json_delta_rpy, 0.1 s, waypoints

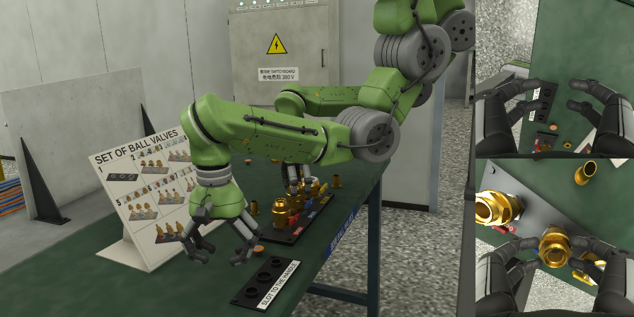R 355 -25 75, -1 0 -100, 59 -81 -1, 41, tips 19 -28 130, 18 28 131, -18 28 131, -18 -28 131. L 304 455 132, 0 0 -100, 97 23 0, 37, tips 19 27 130, 18 -26 131, -18 -26 130, -18 26 131. Base. Camera -83 1045 532, 48 -83 -29, -88 -48 -8

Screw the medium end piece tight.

{"right": {"position": {"x": 0.6, "y": -0.2, "z": -0.5}, "rotation": {"roll": 0.1, "pitch": -0.1, "yaw": 0.6}, "grip": 0.33, "thumb": {"thumb_x": 0.0, "thumb_y": -0.9, "thumb_z": 0.0}, "index": {"index_x": 0.0, "index_y": -0.2, "index_z": 0.0}, "middle": {"middle_x": 0.0, "middle_y": 0.6, "middle_z": -0.1}, "ring": {"ring_x": 0.0, "ring_y": -0.2, "ring_z": -0.7}}, "left": {"position": {"x": -0.1, "y": -0.6, "z": -0.1}, "thumb": {"thumb_x": 0.0, "thumb_y": -0.8, "thumb_z": -0.2}, "index": {"index_x": 0.0, "index_y": -0.1, "index_z": -0.1}, "middle": {"middle_x": 0.0, "middle_y": -0.1, "middle_z": -0.1}, "ring": {"ring_x": 0.0, "ring_y": -0.2, "ring_z": -0.1}}, "base": {"forward": -0.2, "left": -0.1, "turn_left": 0.0}}
